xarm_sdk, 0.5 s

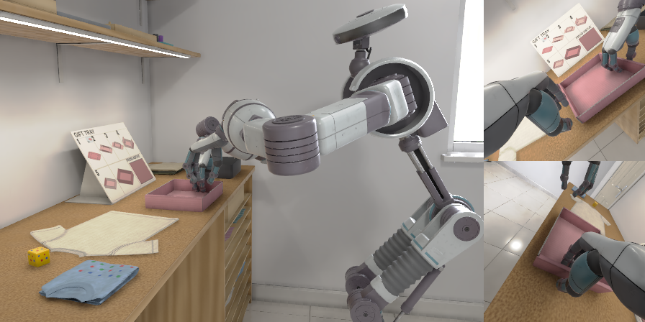R 730 -127 27, -2 -4 -100, 17 98 -5, 30, tips 21 33 153, 30 83 154, 5 83 154. L 659 148 124, 10 -2 -100, -97 20 -10, 30, tips 21 -33 153, 30 -83 155, 6 -84 154. Base. Camera 310 1510 428, 16 -97 -17, -99 -16 0
right.set_servo_cartesian([729.9, -126.8, 27.2, -177.3, -0.5, 170.3])
right.set_gripper_position(214)
right.move_thumb(21.4, 32.8, 153.2)
right.move_index(30.1, 83.0, 154.1)
right.move_middle(5.4, 83.2, 153.9)
left.set_servo_cartesian([659.3, 148.0, 123.9, -174.4, 0.0, -101.7])
left.set_gripper_position(215)
left.move_thumb(21.5, -32.8, 152.8)
left.move_index(30.1, -82.7, 154.8)
left.move_middle(5.9, -83.8, 154.3)
base.move(0.0, 0.0, 0.0)

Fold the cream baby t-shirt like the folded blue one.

right.set_servo_cartesian([730.2, -125.8, 77.7, -177.3, -0.4, 168.9])
right.set_gripper_position(213)
right.move_thumb(21.6, 32.4, 153.2)
right.move_index(30.1, 83.7, 154.1)
right.move_middle(5.4, 83.1, 153.9)
left.set_gripper_position(214)
left.move_thumb(21.5, -32.2, 152.9)
left.move_index(30.1, -82.8, 154.3)
left.move_middle(5.9, -83.0, 154.5)
